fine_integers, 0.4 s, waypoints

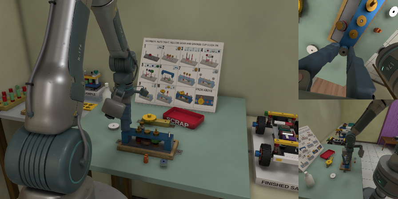R 451 -134 89, 0 0 -100, -99 12 0, 25. Base. Camera -412 -162 579, 91 -6 -40, -7 -100 0
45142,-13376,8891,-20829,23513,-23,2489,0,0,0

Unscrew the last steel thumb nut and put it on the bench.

44234,-12980,12239,-20459,23837,-72,2226,-4,-14,0
